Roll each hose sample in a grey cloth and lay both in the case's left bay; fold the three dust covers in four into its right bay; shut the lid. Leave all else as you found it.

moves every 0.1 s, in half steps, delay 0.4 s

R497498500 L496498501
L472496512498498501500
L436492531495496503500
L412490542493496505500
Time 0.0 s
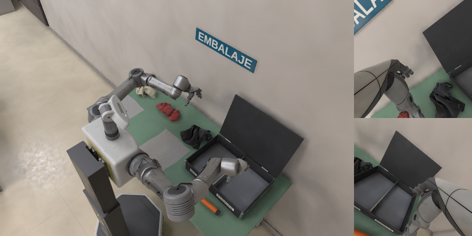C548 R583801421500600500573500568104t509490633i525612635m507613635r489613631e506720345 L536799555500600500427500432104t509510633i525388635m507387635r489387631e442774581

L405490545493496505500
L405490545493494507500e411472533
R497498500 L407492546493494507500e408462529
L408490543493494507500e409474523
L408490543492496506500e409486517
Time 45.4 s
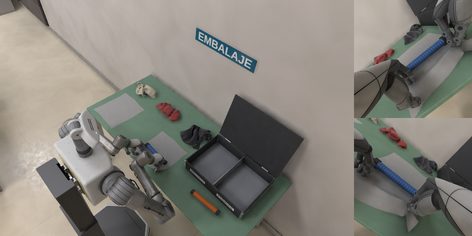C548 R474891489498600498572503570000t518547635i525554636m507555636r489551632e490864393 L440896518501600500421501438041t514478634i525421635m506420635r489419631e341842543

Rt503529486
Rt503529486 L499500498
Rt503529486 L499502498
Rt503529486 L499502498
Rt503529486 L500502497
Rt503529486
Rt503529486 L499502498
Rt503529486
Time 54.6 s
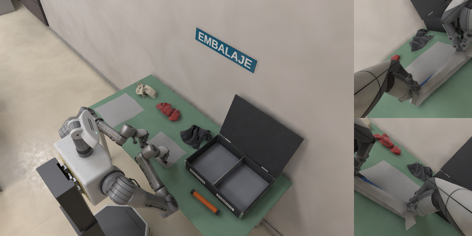C548 R485881498500600501572500569000t518547635i525554636m507555635r489551632e495860401 L452881530500600500422500437000t517457634i528450634m507447636r489449631e351834551

R519502513t503529486 L519502516t503472487
R519506513t503529486 L518504515t503472487e513494505
R516508513t503529486 L518508515t503472487e513496505
R516510513t503529486 L518510515t503472487e513500501
R516510513t503529486 L516510516t503472487e512502499
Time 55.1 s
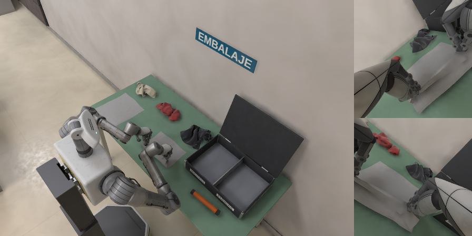C548 R490882503500600500572500569000t518547635i525554636m507555635r489551632e498858404 L457882535500600500422500437000t517457634i528450634m507447636r489449631e354834552

R516510513t503529486 L516510513t503472487e513500501
R516510513t503529486 L516510513t503472487
R515508511t503529486 L515508514t503472487
R513508511t503529486 L514506512t503472487
R511506509t503529486 L513506511t503472487
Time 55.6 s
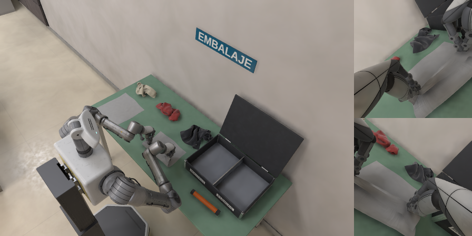C548 R495885507500600500572500569000t518547635i525554636m507555635r489551632e499856406 L462885540500600500422500437000t517457634i528450634m507447636r489449631e358833553

R513506508t503529486 L513506511t503472487
R509504506t503529486 L509504506t503472487
Rt503529486 Lt503472487
Rt503529486 Lt503472487
Rt503529486 Lt503472487
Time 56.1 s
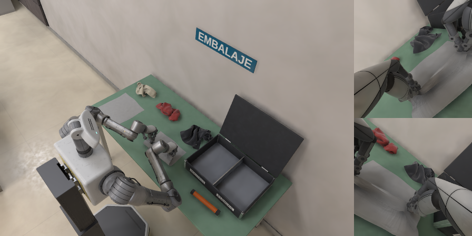C548 R499888511500600501572500569000t518547635i525554636m507555635r489551632e499855408 L466888544500600500422500437000t517457634i528450634m507447636r489449631e360833553

Rt503529486 Lt503472487
Rt503529486 Lt503472487
R500504497t503529486 L502504499t503472487
R502512499t503529486 L503510500t503472487
R503514500t503529486 L504514502t503472487
R503514500t503529486 L504514502t503472487
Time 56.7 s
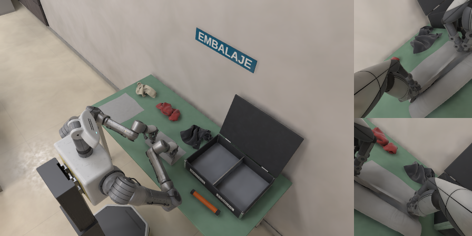C548 R499888511500600501572500569000t518547635i525554636m507555635r489551632e499855408 L466888544500600500422500437000t517457634i528450634m507447636r489449631e361834553

R502510499t503529486 L503508500t503472487
Rt503529486 Lt503472487
Rt503529486 Lt503472487
Rt503529486 Lt503472487
Rt503529486 Lt503472487
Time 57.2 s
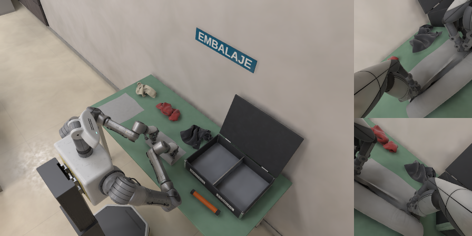C548 R500892512500600500572500569000t518547635i525554636m507555635r489551632e498856407 L468892545500600500422500437000t517457634i528450634m507447636r489449631e361835552

R500498500t502521490i497488495m499496497r500504500 Lt502479490i494508496m499505496r500496501
R501498502t499502497i500502499m499506499r500509500 L500498500t500496497i497494500m500492500r499488501
R504496502t497486500i501514501m499514500r500518500 L501498502t498511500i498483501m499486500r500483500
R504498502t497482500i501516500m500516500r500514500 L504498502t497517501i499482500m500485499
R504498502i501516501m500512501r500510499 L504498502t497518502i499484499m500486500r500490499
Ri500507499r500506500 L503498500t499508501i499493500m500493500r500494500
R503498500 L503498500
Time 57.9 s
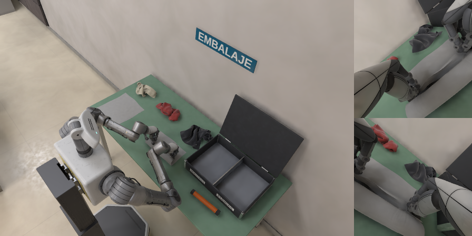C548 R500892512500600501572500569000t518547634i525556636m507557634r489557632e499856408 L468892545500600500422500437000t518454632i526443636m507443635r489442632e362835552

R503498500i499499499 L503498500
R503498500 L503498500i500501500
R502498503 L503498500
R506496505 L507496503t500499500
R510494507 L510496507
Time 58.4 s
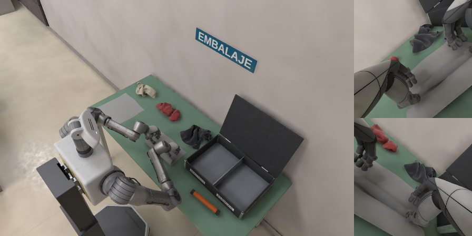C548 R501892513500600501572500569026t515530634i525572635m507572635r489572631e499856409 L469892546500600500422500437027t515471634i525428635m507428635r489428631e362835552

R511496509e511488512 L511496509
R511496509 L511494509500498500500
R511496509 L513494511
R511492509 L511494509
R508482504 L506482508e510484510
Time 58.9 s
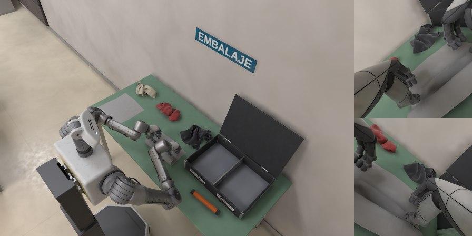C548 R503891515500600501572500569026t515529634i525572635m507572635r489572632e500854411 L471891548500600500422500437026t515470634i525428635m506428635r489428631e364834552

R502468499 L497468507
R497460495 L495460506
R497458495 L493458505
R498458497 L495458506
R498460497 L496460505
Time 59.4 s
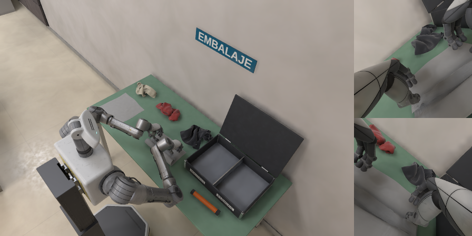C548 R506889518500600501572500569026t515529634i525572635m507572635r489572632e502852413 L473889551500600500423500437026t515470634i525428635m506428635r489428631e366831554

R498474497 L497472502
L497488500
hold
hold
R511478463t500499500i500502500m500501500r500502500 L491496467502500496500
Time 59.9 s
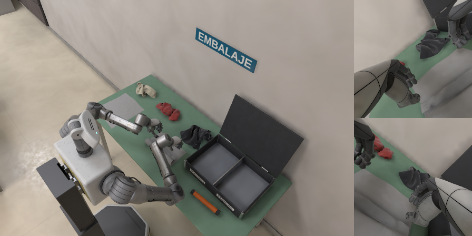C548 R505878517500600501572499569026t515529634i525572635m507572635r489572632e503850414 L472878553500600500423500437026t515470634i525428635m506428635r489428631e365826557

R524460429t499495500i500505500m500505500r500505500e532490445 L481494435505498494500e494524487
R528452414t499492500i500508500m500508500r500508500 L478494420507496493500e497530482
R529454413t498490500i500510500m500511500r500510500 L479494422507496493500
R526468423497496500500t498489500i500511500m500511500r500511500 L479496425505496494500
R520480432497494500500t498489500i500511500m500511500r500511500 L478496427505498494500
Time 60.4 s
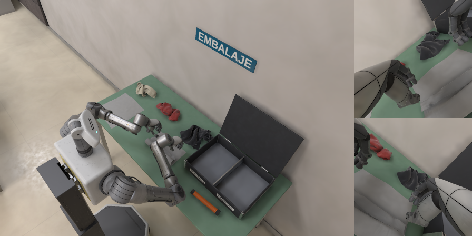C548 R508874510500600501572499569029t515528634i525573635m507573635r489574632e506849408 L470877547502600502423503436026t515470634i525428635m506428635r489428631e363829556

R519488433497494500500t498488500i500511500m500511500r500511500 L478496427505498494500
R519488433498494501500t498489500i500511500m500511500r500511500 L479494425505496494500e515534472
R519486433498494501500t499491500i500509500m500509500r500509500 L479496425505496494500
R515488438498494501500 L480496431507498495500
R509492461 L487498458503498498500
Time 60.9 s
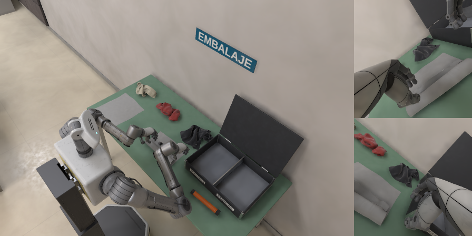C548 R514866490500600500570499572062t512512634i525590635m507590636r489590632e512847390 L464876527510599508426512434026t515470634i525428635m506428635r489428631e363839549

L495498486
hold
hold
hold
hold
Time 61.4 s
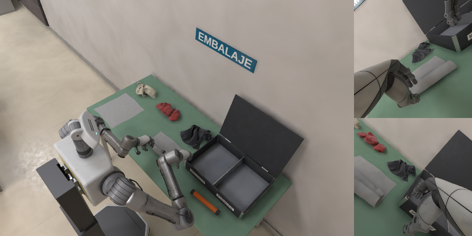C548 R518864477500600500567500574079t511503634i525598635m507599636r489599632e514845377 L461875513513598512428518433026t515470634i525428635m506428635r489428631e366847542

hold
R499498498 L497498500
hold
hold
hold
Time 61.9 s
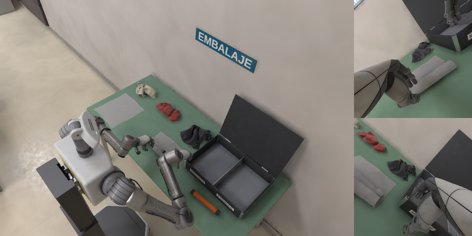C548 R518864478500600500567501574079t511503634i525598635m507599636r489599632e514845377 L461875513513598512428518433026t515470634i525428635m506428635r489428631e366847542

Lt500498500i501495501m500499500
Lt503480498i502476501m500486504r500494501
Lt509454489i503443490m500457504r498471502
Lt513436474i503431476m499425489r495440492
Lt512444470i502446472m498430478r493428477
Lt508464473i501472479m498450472r494449477
Lt504486487i500489489r497477484
Lt501495494i500494494m500490490r499493493
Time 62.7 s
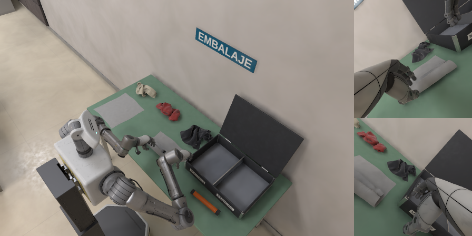C548 R518864478500600500567501574079t511503634i525598635m507599636r489599632e514845377 L461875513513598512428518433031t520442631i527389634m507401641r488411634e366847542

Lr500495494
L496516488502500499500t500499499m500498498
L491546467505500494500r500497497e493524476
L488566455509498491500e489536464
L485570452509498491500e489540456
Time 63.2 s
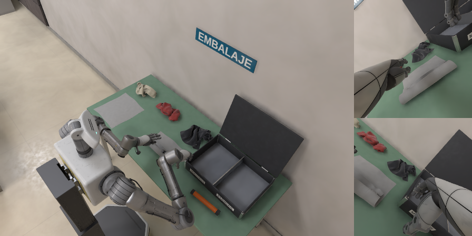C548 R518864478500600500567501574079t511503634i525598635m507599636r489599632e514845377 L461875513513598512428518433039t530396601i529346606m505336611r481347610e366847542

L487572450507498493500e488538455
L488572452507498493500r500500499e490536455
L491554463505498494500e493526466
L495524482502500496500r500500499
hold
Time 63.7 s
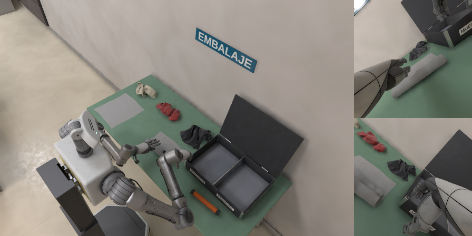C548 R518864478500600500567501574079t511503634i525598635m507599636r489599632e514845377 L459889504518597518430526433039t530395601i529345605m505334610r481343605e363856532

hold
hold
hold
hold
L498500501
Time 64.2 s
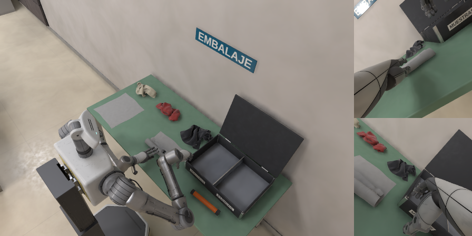C548 R518864478500600500567501574079t511503634i525598635m507599636r489599632e514845377 L458899498522595521432531434039t530395601i529345605m505334610r481344605e362859528

hold
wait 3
L500504500
L501508502
L501508502
L500508500
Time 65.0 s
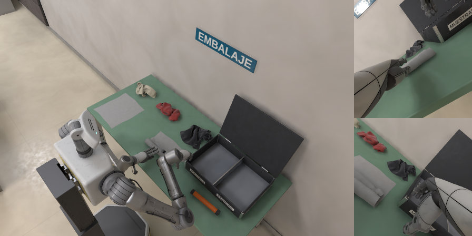C548 R518864478500600500567501574079t511503634i525598635m507599636r489599632e514845377 L458899498522595521432530434039t530395601i529345605m505334610r481344605e362859528

L500510500
L500506500
hold
hold
L498500501
